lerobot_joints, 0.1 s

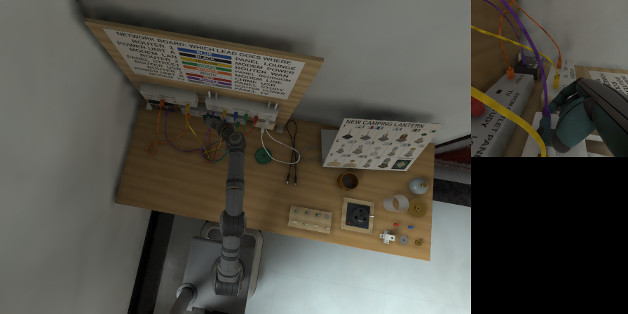R joints -5 50 3 57 72 41 -143, 714 193 193, 74 15 -66, -2 98 21, 3, tips 15 28 91, 15 48 92, 5 38 53. Torso joints 504. Base. Camera 322 31 1356, 19 2 -98, 18 -98 1
{"j1.pos": -4.8, "j2.pos": 50.4, "j3.pos": 2.9, "j4.pos": 57.4, "j5.pos": 72.0, "j6.pos": 41.0, "j7.pos": -142.6, "grip.pos": 3, "thumb_x.pos": 14.7, "thumb_y.pos": 27.5, "thumb_z.pos": 90.8, "index_x.pos": 15.3, "index_y.pos": 47.6, "index_z.pos": 91.9, "middle_x.pos": 5.4, "middle_y.pos": 37.9, "middle_z.pos": 53.2, "t1.pos": 504.4, "forward.pos": 0.0, "left.pos": 0.0, "turn_left.pos": 0.0}

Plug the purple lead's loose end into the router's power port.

{"j1.pos": -4.2, "j2.pos": 50.1, "j3.pos": 4.3, "j4.pos": 58.6, "j5.pos": 73.7, "j6.pos": 39.6, "j7.pos": -146.5, "grip.pos": 0, "thumb_x.pos": 15.7, "thumb_y.pos": 33.5, "thumb_z.pos": 88.2, "index_x.pos": 15.9, "index_y.pos": 42.5, "index_z.pos": 89.1, "middle_x.pos": 5.4, "middle_y.pos": 37.9, "middle_z.pos": 53.3, "t1.pos": 504.4, "forward.pos": 0.0, "left.pos": -0.2, "turn_left.pos": 0.0}
